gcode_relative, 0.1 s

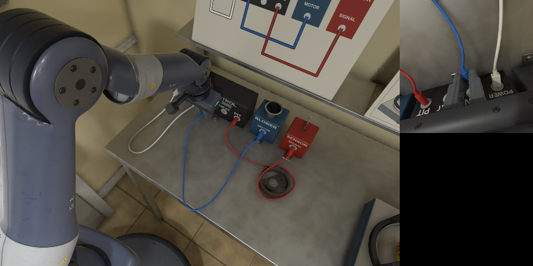R 576 -136 51, 22 -6 -97, 28 96 0, 11. Base. Camera 126 -275 671, 51 17 -84, 31 -95 -1

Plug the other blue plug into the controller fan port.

G91 G1 X4.7 Y-2.1 Z-1.2 A0.1 B-0.5 C0.0 S0.0
